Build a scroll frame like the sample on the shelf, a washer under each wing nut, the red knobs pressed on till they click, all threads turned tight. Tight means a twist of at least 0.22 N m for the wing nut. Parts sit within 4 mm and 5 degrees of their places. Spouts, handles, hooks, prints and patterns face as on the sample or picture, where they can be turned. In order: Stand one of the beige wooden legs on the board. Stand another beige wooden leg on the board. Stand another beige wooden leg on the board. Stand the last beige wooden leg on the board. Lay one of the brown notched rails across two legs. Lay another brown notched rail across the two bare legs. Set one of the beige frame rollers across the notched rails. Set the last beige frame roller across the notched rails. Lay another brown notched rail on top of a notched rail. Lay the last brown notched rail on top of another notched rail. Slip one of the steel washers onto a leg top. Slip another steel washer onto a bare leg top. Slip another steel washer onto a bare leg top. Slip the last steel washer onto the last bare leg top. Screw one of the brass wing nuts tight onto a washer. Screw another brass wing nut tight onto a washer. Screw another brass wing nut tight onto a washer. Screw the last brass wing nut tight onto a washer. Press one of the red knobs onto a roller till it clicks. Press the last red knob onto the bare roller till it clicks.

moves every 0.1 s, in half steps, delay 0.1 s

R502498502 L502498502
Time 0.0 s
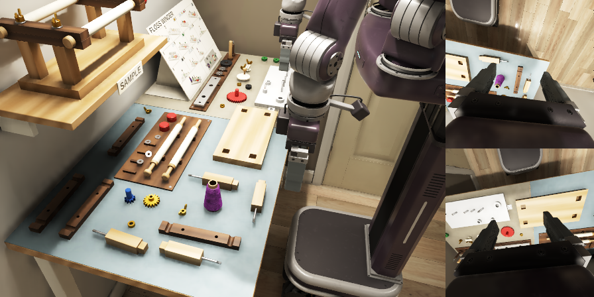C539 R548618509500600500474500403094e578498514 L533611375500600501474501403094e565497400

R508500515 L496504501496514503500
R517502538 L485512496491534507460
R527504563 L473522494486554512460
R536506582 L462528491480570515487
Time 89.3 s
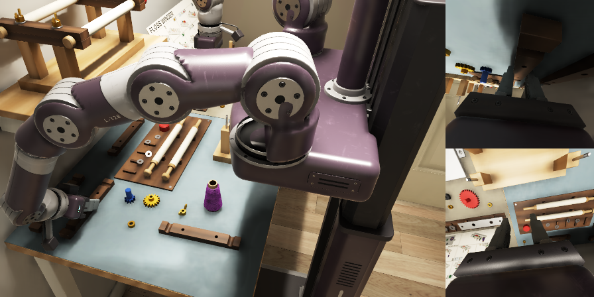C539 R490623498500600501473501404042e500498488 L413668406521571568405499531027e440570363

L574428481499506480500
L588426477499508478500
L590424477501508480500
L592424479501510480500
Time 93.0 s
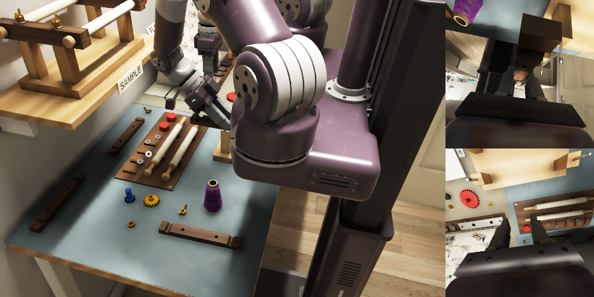C539 R490623498500600500473500404042e500498488 L505629439568571481528499596027e481526422

hold
hold
hold
L513498518
L528500538
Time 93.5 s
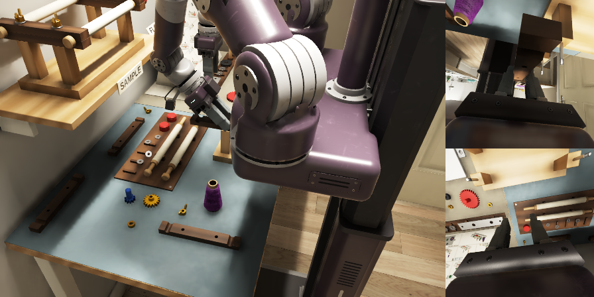C539 R490623498500600500473500404042e500498488 L505629439568571481528499596027e481527422

L538500555
L541500559502500498500
L533504550
L523506535502500500500
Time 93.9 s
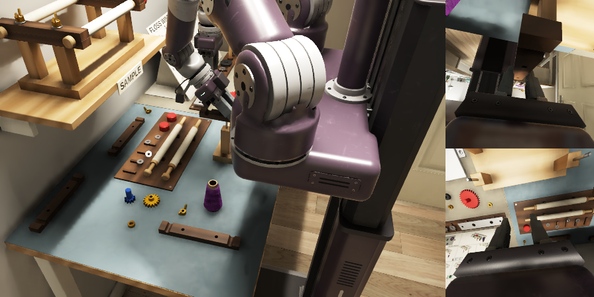C539 R490623498500600500473500404042e500498488 L512630450568571480529499596027e487530426

L512504516
hold
hold
L502498498
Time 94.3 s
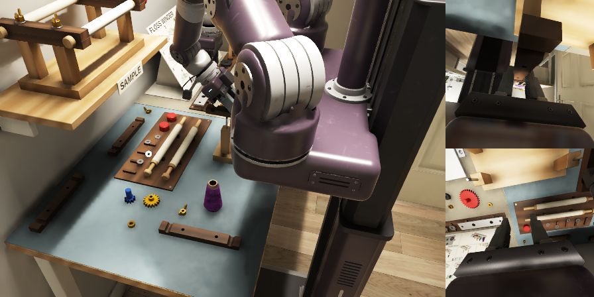C539 R490623498500600500473500404042e500498487 L515631455568571481529499596027e489532428

hold
hold
L502500498
L502502498
L500504498
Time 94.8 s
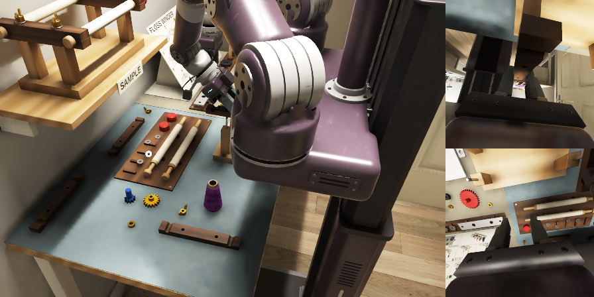C539 R490623498500600500473500404042e500498488 L515631455568571481529499596027e489532428

L500504498
L500502498
L499504496
L497506496
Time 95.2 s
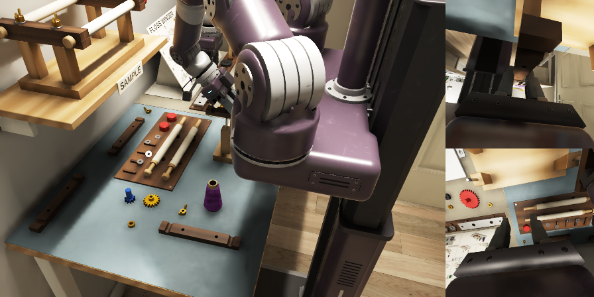C539 R490623498500600500473500404042e500498488 L515632455568571481529499596027e489533429

L495504497
L497502496
L499502496
L504502497
